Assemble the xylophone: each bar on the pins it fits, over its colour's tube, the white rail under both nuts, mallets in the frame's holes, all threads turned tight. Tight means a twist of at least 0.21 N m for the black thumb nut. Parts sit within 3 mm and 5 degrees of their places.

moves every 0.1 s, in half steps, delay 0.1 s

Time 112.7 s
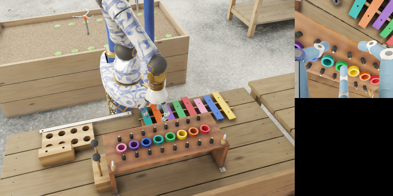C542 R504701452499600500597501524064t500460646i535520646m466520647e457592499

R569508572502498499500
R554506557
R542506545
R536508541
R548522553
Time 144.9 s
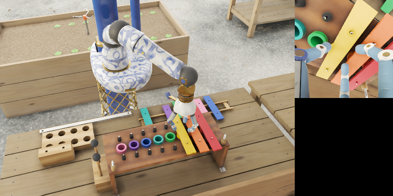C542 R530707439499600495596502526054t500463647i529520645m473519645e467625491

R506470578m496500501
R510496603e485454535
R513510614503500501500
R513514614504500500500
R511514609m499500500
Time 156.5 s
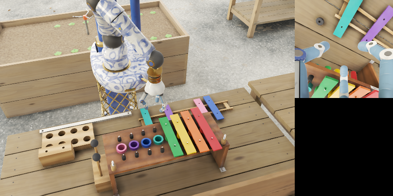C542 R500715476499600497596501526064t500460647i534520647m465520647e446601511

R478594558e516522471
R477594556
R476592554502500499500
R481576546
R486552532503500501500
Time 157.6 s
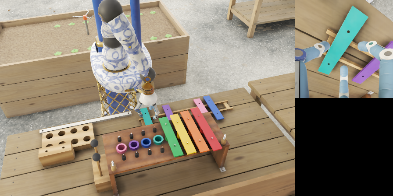C542 R493746495500600500596500527064t500460647i534520647m465520647e458609502

R501500497
hold
hold
hold
R500518500500498500500
R500538500
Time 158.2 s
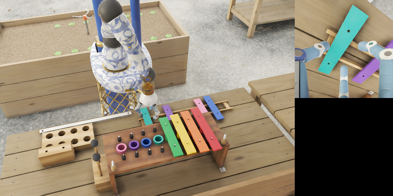C542 R493746494500600500596500527064t500460647i534520647m465520647e458609502

R500544500
R500538500
R498522501
hold
hold
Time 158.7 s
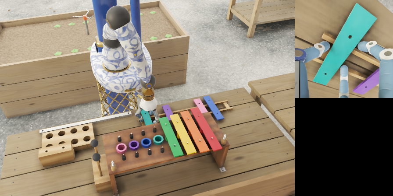C542 R493755494500600500596500527063t500460647i534520647m467520646e465615498

Rt500503500i497498500m501498501
Rt500509500i492495500m506495501
Rt500512500i489494500m509493501
Rt500513500i489494500m511494500
Rt500502499i498498499m502498499
Rt500506497i496494497m505495497
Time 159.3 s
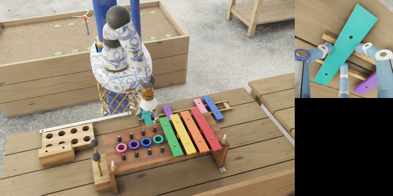C542 R493755494500600500596500527049t500467648i526517648m473517648e465615498

Rt500510496i491491495m508492495
R500500500t500512496i490491495m509492495
Ri491492496m507492496
Ri493492497m505493498
Rt500511496m504493498
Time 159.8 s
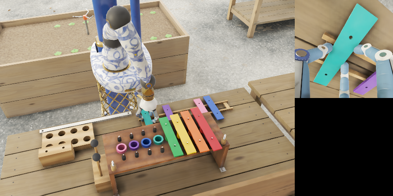C542 R493755494500600500596500527045t500467647i524516646m477516645e465615498

hold
Ri494491497m503492498
R500496500
R500478500
R500456500i495491497m503492498
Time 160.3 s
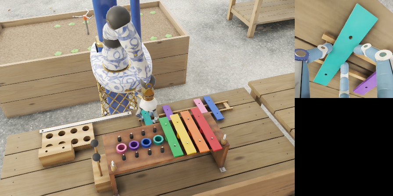C542 R493755494500600500596500527045t500466646i524515646m476515645e465615498

R500432500
R500416500i497491497
R500410500
R498410501500500500500
R500410500498500501500i497491498m502492498
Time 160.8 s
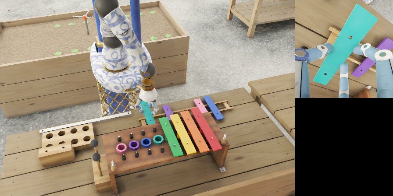C542 R493737494500600500596500527045t500466647i524515645m476515645e453604507

R500410500e460458563
R500410500e466464566
R500410496500500500500e475466568
R505414482e486476557
R509422461499500503500e490488533
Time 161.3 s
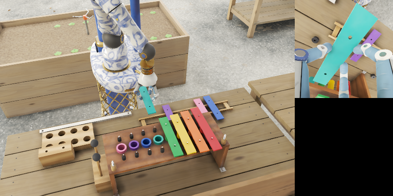C542 R493713494499600498596501527045t500465647i524515645m476514645e443593525

R514440428
R520460402
R523480385
R523492378498500501500
R525498378496500500500
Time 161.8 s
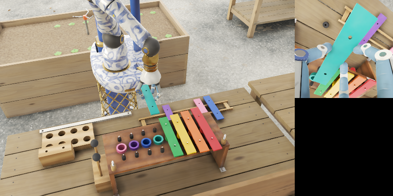C542 R497699475498600499596502527045t500465647i524514645m476514645e441597519

R525500378
R525498378
R524502380496500502500
R520516397e532566438
R517532420e526562449
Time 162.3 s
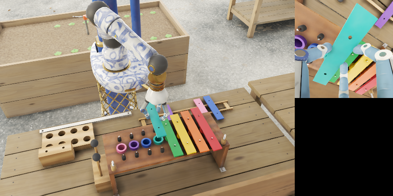C542 R502699443498600498596503527045t500465647i524514645m476514645e447612498

R510540454496500500500
R505540481
R500526496
R500510500t500513496i498491498m501492499
hold
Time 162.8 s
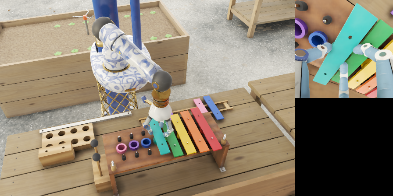C542 R505708432497600497596504527045t500465647i524514645m476514645e451623490

hold
hold
R500500500
R500504500
R502508499
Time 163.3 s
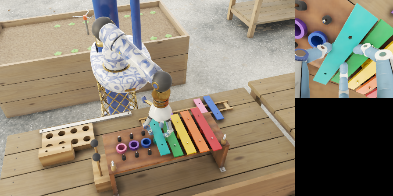C542 R505708432497600496596504527045t500465647i524514645m475514646e451623490

R502510499
R500510500
R498510501
R500510500
R500510500
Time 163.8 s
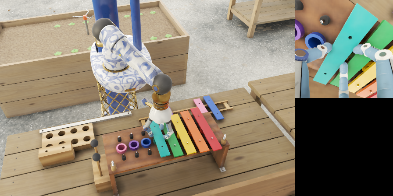C542 R505711432497600496596504527045t500465647i524514645m475514646e451624489

R500510500
hold
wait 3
Rt500507498i499496499m501496499
Rt500501500i500500501m501500500
Rt500499500i501501500m499501500
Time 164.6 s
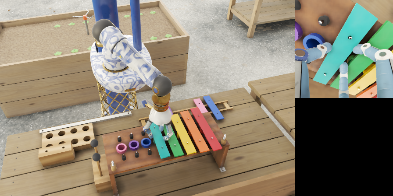C542 R505713432497600496596504527046t500464647i524514645m475514646e452624489

Rt500499500i502501500m498501500
Rt500498500i503501500m497501500
hold
hold
Rt500501500i503502501
R500490500t500502500i504502501m497502501
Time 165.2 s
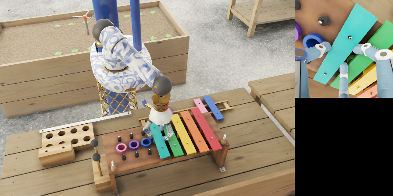C542 R505713432497600496596504527048t500462647i525514645m474514646e452624489

R500470500m496502501
R505448507t500498499i509505500m492504500
R514432518i507504500m493504500
R532442538503500501500t500497500i505503501m495503500
R553468562
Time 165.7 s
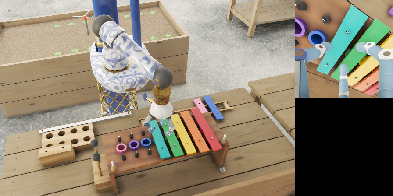C542 R506703433497600496596504527059t500462646i532519646m468518646e452620492

R572492580502500499500
R579504590e530482519
R581508593e533488516
R580508592
R582508591502500499500i501500500
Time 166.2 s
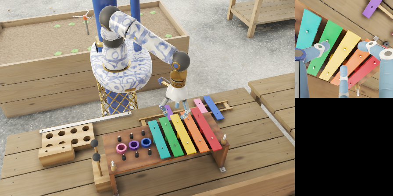C542 R524700453497600497596504527064t500460647i534520647m466519646e460614498

R580510592
R576510589
R571510582501500497500
R558510566503500497500
R539508544
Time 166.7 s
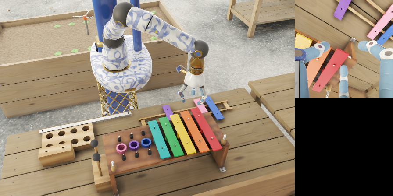C542 R545703477498600497596503527064t500460647i535520647m466519646e473613503

R531514535
R536530541
R547550551
R555566561501500497500e552536499
R558578566e559546500
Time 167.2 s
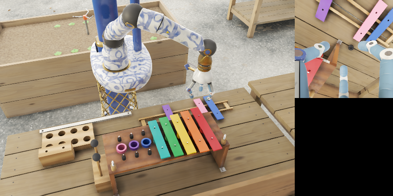C542 R556709489498600498596502527064t500460647i535520647m466519646e482617504

R559582568
R560582567
R559580568501500497500
R558578566
R557576564501500497500
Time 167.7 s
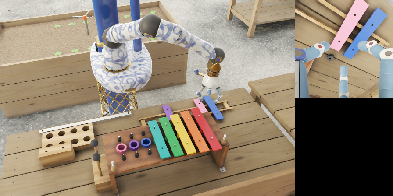C542 R571731506499600499596501527064t500460647i535520647m466519646e499630507

R548566555
R535548539
R520526522
R509510509
hold
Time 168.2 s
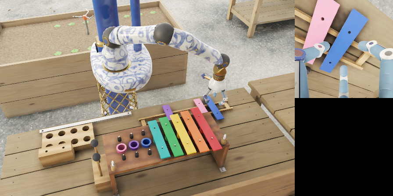C542 R582746519500600500596501527064t500460647i535520647m466519646e512642513

hold
hold
R499518498
R497536499
R499544498
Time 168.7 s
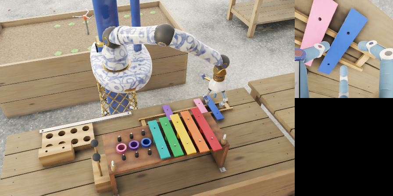C542 R582749519500600500596500527064t500460647i535520647m466519646e512643513

R500538500
R500522500
R500508500
hold
Rt500503500i497499500m501499501
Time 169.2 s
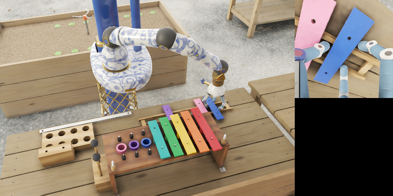C542 R582755519500600499596500527063t500460647i535520647m467519646e514647513

Rt500509500i492496500m506496501
Rt500512500i489494500m510494501
R500498500t500512500i489494500m511494500
Rt500502499i499498499m502499499
Rt500506497i496495497m504495497
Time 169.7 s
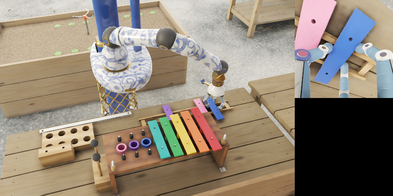C542 R582755519500600500596500527048t500467648i527518648m474517648e514647513

Rt500510496i492492495m507492495
Rt500512496i490491496m509491496
Ri492492497m507492497
R500498500500502500500
Rt500511496i494492497m505492497
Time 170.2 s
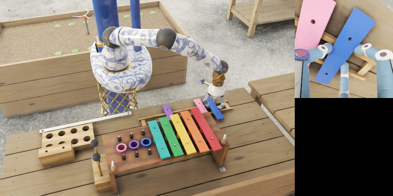C542 R582755519500600500596500527045t500467647i525516645m476516646e514647513

hold
Ri495492497m504491497
R499496498
R499476498
R497452499i496492498m503491498e486474493
R493428494
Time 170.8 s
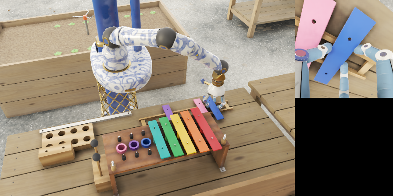C542 R582753519500600500596500526045t500466646i524515645m476515645e514646513

R485410487
R473396475i497492499
R462390464
R454390455
R452392451499498503500i498491498m503492498
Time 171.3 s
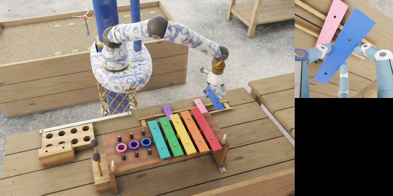C542 R577730514501600500597500526045t500466646i524515646m475514646e504631510

R445398445e433444488
R438410438499500503500e428450486
R426434426
R417460416
R412480410498500501500
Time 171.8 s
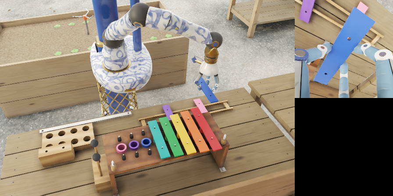C542 R562706499500600499596500527045t500465647i525514646m476514646e485616507

R409490407
R408492410
R409492409499500503500e436494480
R409492409e439498481
R411492408e443500484
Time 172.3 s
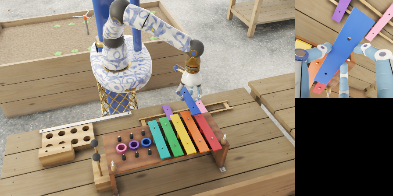C542 R538702475500600498596501527045t500465647i525514646m476514646e467611503

R410492411498500501500e446502487
R410492411e450506487
R409492409496500502500e454510485
R411492408e457514482
R412492410e459520481
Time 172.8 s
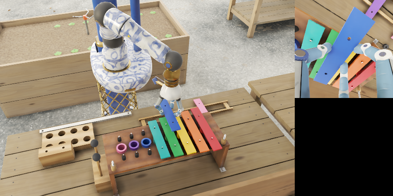C542 R515701451499600497596501527045t500465647i525514646m476514646e452612499

R413496412
R423510425
R438526440496500502500
R467538464
R487542486
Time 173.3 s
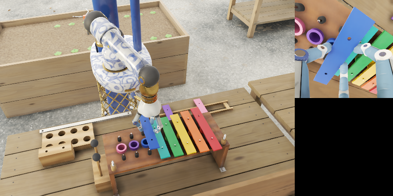C542 R494702430499600496596502527045t500465647i525514646m476514646e443618493

R499528498
hold
hold
hold
hold
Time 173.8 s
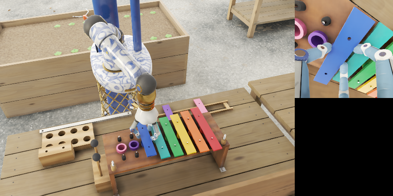C542 R492708428499600495596503527045t500465647i525514646m476514646e443621491

hold
R498498501
hold
hold
R501498502
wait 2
R502502499503500501500
R504506498507502501500
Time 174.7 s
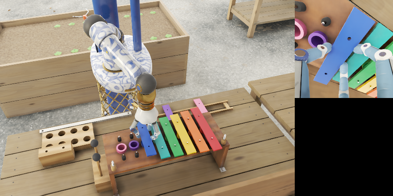C542 R492708428499600495596503527045t500465647i525514646m476514646e443621492

R504508498507502501500
R502508499503500501500
R501510502
R500510500
R500510500
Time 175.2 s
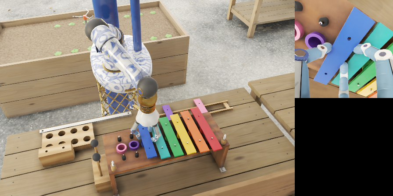C542 R493710428498600499596502527045t500465647i525514646m476514646e444623490

R500510500t500513496i498492498m502492498
R500508500
Rt500512497i491495497m509495497
hold
hold
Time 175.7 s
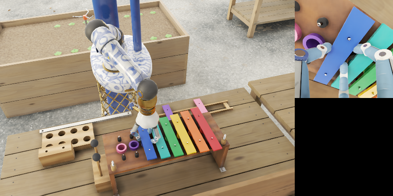C542 R492713428498600499596503527045t500465647i525514646m476514645e444624489

hold
Rt500506499i497497499m502497499
Rt500499500i501500500m499500500
Ri502501500
Rt500499499i503501500m498501500
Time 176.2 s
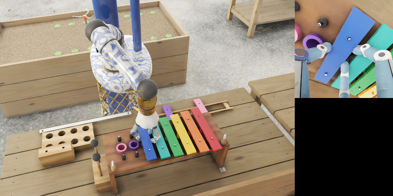C542 R492713428498600499596503527043t500464647i522514645m479514645e444624489

Rt500499499i504502500m497502500
Rt500499500
Rt500499500i504502501m496503501
Ri504503501m496503501
R501490502i505503502m495503501
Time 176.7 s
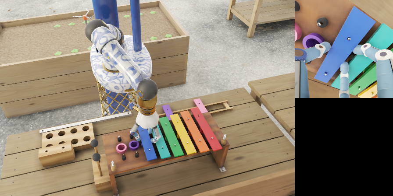C542 R492713428498600499596502527046t500462647i524514645m478515645e444624489

R501472502t500502500
R503450507t500498500i511507501m489507501
R505434517t500498500i509505500m491505501
R516442541t500498500i505503500m493503501
R527468571i501500500e495458533
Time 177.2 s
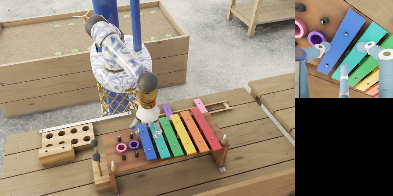C542 R493703430498600498596502527062t500461646i533520646m468520646e445620492

R537492593m499499500
R539506603502500499500m500499500
R541512609
R544512610
R539512599
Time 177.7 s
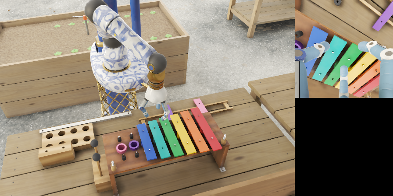C542 R502701453498600498596502527064t500460646i534520646m465520646e445608503

R531512580
R523514558504500498500
R516518541
R514532537
R519552548
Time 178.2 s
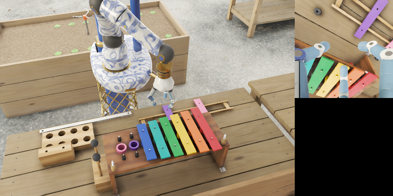C542 R510704472498600499596502527064t500460646i534520646m466520646e449603509

R525570561e526514484
R527584567501500497500
R525590566
R525592566
R526590563
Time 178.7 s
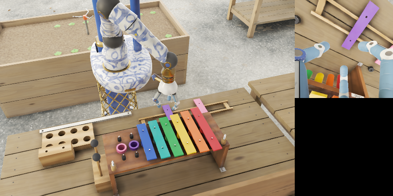C542 R516723488499600500596501527064t500460646i534520646m466520646e458607505

R525588561
R520574550
R514552536
R507528521
R502512510
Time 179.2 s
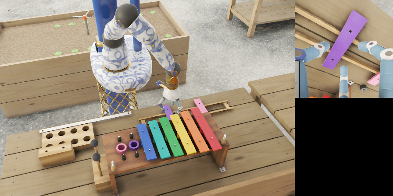C542 R522744501499600500596501527064t500460646i534520646m466520646e475615502

hold
hold
hold
R501510497
R501524497
R501532497
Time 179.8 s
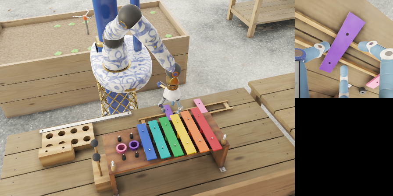C542 R523747503500600500596500527064t500460646i534520646m466520646e477616502

R502532499
R500528500
R500522500
R500512500e500512491
R500504500e497506493
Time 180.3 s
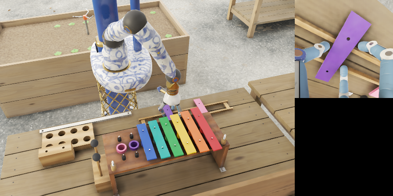C542 R523754502500600500596500527064t500460646i534520646m466520646e482621500

Rm498501501e498502496
Rt500503500i498499500m501499501
Rt500508500i493496500m506496500
Rt500512500i490494500m510494500
Rt500512500i490494500m510494500
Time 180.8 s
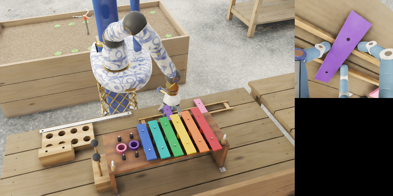C542 R523755502500600500596500527058t500463647i532519646m469519647e481622499

Rt500497500i491494500m499500500
Rt500504498i498496498m502496498
Rt500509496i494494496m507493496
Rt500514496i492493496m511492496
Rm509493496
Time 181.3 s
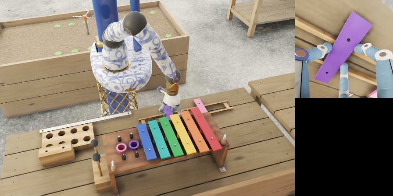C542 R523755502500600500596500527048t500466647i526516646m474516646e481622499

Ri493493497m506492497
Rt500511497
Ri495492497m504491498
hold
R500496500
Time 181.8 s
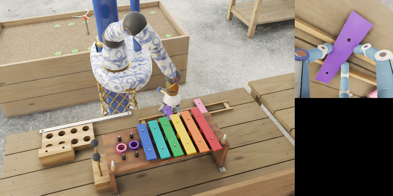C542 R523755502500600500596500527044t500466647i524516645m477516645e481622499

R500478500i496492498m503490498
R500456500i493494497m508493497
R499434498
R497418499
R498410501
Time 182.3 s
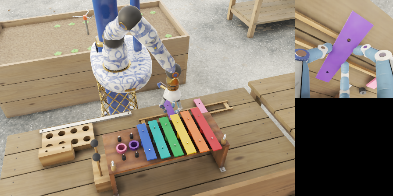C542 R523744502500600500596500527042t500466647i522516645m479516645e476617501

R498408501
R500408500
R502410499500498500500
R502410499
R498412496
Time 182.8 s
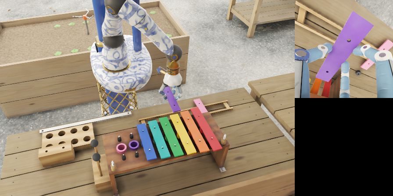C542 R523720502500600499596500527042t500466647i521516645m480516645e464604510

R491414484e460472533
R482422469e459478527
R467440440498500501500e460488513
R453460414
R444480398
